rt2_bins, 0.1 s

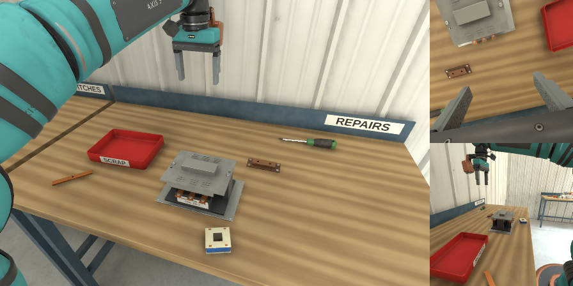R 694 -42 299, 0 0 -100, 2 100 0, 91. Base. Camera 146 -290 515, 76 28 -59, 34 -94 -2

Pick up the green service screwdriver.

0 137 112 126 128 128 114 112 128 128 128
